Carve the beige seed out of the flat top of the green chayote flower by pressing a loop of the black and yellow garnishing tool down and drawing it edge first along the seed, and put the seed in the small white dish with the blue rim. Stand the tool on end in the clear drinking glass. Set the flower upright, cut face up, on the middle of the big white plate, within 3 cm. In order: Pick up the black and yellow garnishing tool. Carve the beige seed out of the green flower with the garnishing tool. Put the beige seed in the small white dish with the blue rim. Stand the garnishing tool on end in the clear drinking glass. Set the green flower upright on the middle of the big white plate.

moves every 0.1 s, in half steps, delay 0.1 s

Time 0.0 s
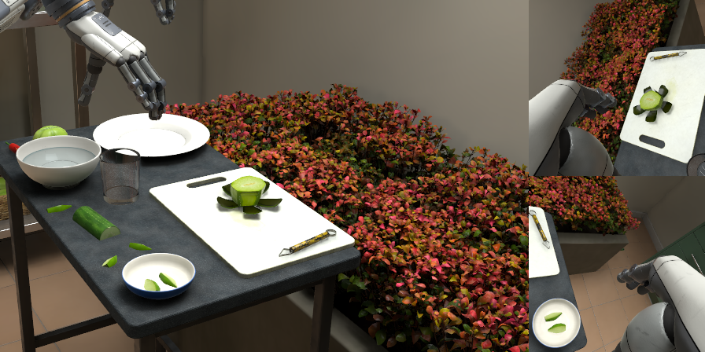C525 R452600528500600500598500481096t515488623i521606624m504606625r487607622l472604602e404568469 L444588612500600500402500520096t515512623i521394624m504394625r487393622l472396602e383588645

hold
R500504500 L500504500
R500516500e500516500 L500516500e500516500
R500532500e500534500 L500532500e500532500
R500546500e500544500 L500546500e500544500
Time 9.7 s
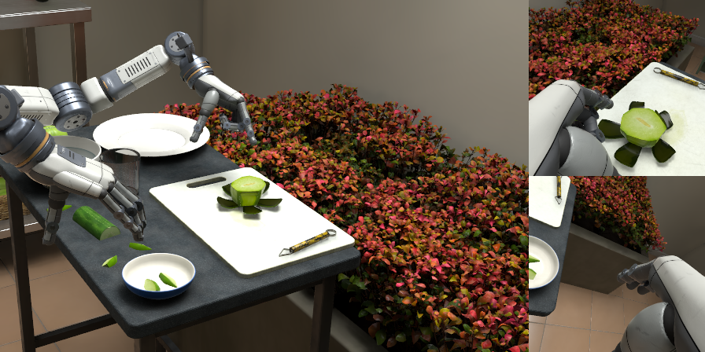C525 R449632488509600502597491523096t515488623i521606624m504606625r487607622l472604602e381613432 L491652613498577436400501503072t515512623i516395624m506456575r490460566l478461560e410642627

L574536393509512499500e563484437
L567520398514512496500e557474436
L560508404519512493500e553466436
L555498409524514490500e546456433
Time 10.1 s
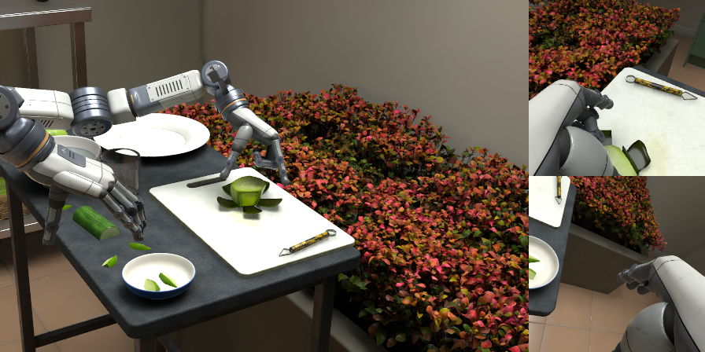C525 R449632488509600502597491523096t515488623i521606624m504606625r487607622l472604602e381613432 L506659591493581442401501513072t515512623i516395624m506456575r490460566l478461560e424636613

L545494415531520486500e537452434
L534496420540528481500e531456435
L524498423544534476500e524466439
Re503504501 L520494432544536476500e518468440
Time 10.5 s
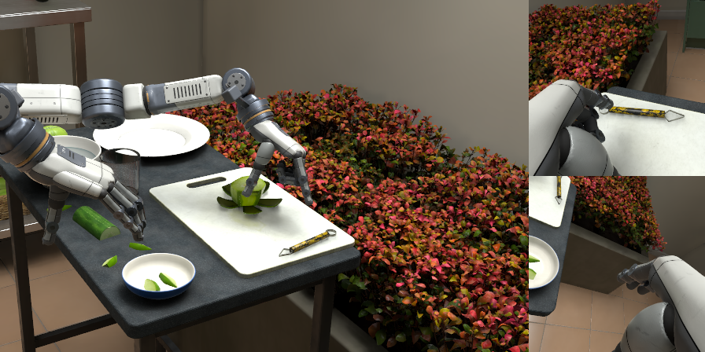C525 R449632488509600502597491523096t515488623i521606624m504606625r487607622l472604602e381612432 L515659573495594467405506532072t515512623i516395624m506456575r490460566l478461560e431627598

L519488445542534477500e514468441
L517480458542530477500e512468446
L516472465539528479500e505466453
L516470472537524480500e499468454
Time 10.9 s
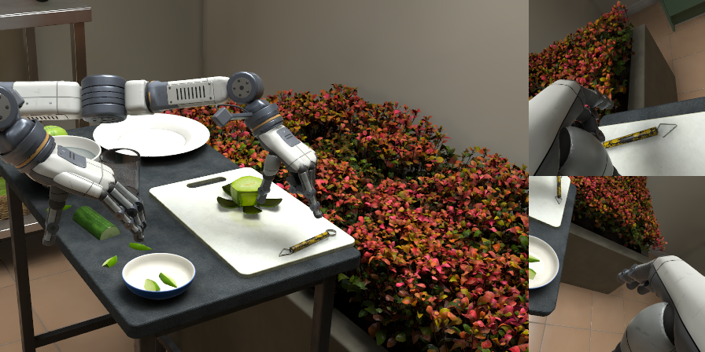C525 R449632488509600502597491523096t515488623i521606624m504606625r487607622l472604602e381613432 L520656563507600499418507557072t515512623i516395624m506456575r490460566l478461560e433619586

L515472477531520482500
L512474486528516484500
L509472488522514487500
L507478491517510490500
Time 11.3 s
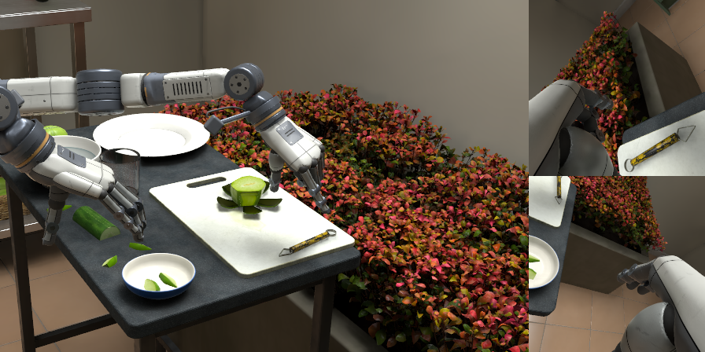C525 R449632488509600502597491523096t515488623i521606624m504606625r487607622l472604602e381613432 L523650559522596520428502569072t515512623i516395624m506456575r490460566l478461560e433615579

L506484494512506493500
hold
L502496499502500499500
hold
